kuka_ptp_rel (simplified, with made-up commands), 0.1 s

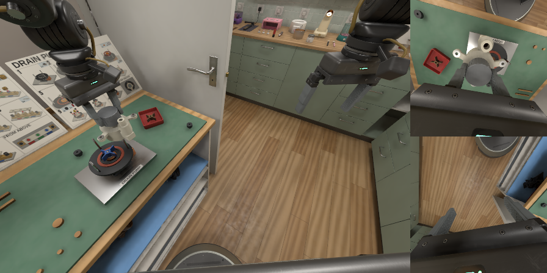R joints -29 140 53 117 -77 42 157, 425 -318 1125, 0 0 -100, 0 100 0, 110. L joints 139 29 -124 111 -69 36 -140, 477 243 1079, 0 0 -100, -81 59 0, 51. Torso joints 666. Camera 129 -5 1360, 67 -4 -74, -6 -100 0

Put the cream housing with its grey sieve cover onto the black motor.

L: PTP_REL {A1 0.33, A2 1.42, A3 -0.23, A4 1.45, A5 -0.23, A6 -0.55, A7 -0.09}
L: GRIP(43.0)
